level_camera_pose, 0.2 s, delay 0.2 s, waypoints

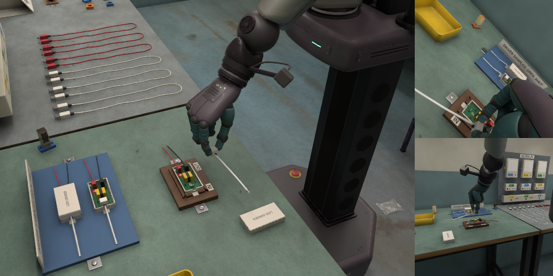R 11 516 613, 1 100 1, -81 1 -59, 3, tips 15 33 125, 16 58 126, 7 44 68, -10 41 60, -22 40 54. Base. Camera 615, 0 63 78, 100 0 0
R503629403501600501419501441003t500500500i500500500m500500500r500500500l500500500 B500500500

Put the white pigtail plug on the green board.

R492640395500600500407500462000t500506498i501495498m500500501r501499501l501499500
